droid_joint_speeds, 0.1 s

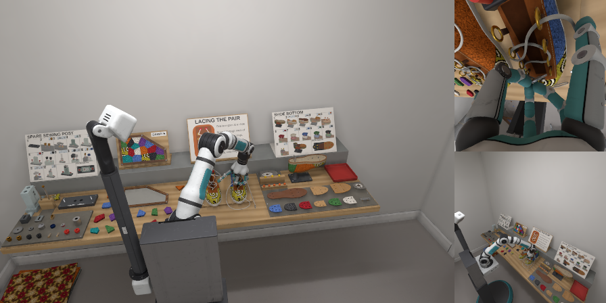R joints 34 40 86 14 65 119, 559 -269 107, -3 27 -96, -94 -33 -7, 1, tips 0 -10 133, 99 -32 140, 7 8 133, -4 3 133, -100 -32 140. Torso joints 693. Base. Camera -838 -131 1203, 85 -6 -53, -10 -99 -5

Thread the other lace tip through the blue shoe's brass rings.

[0.04, 0.08, -0.11, 0.07, 0.14, -0.13, 1.00, 0.000, 0.000, 0.000, 0.000, 0.000, 0.000, 0.000, 0.000, 0.000, 0.000, 0.000, 0.000, 0.000, 0.000, 0.000, 0.000, 0.000, 0.000, 0.00]
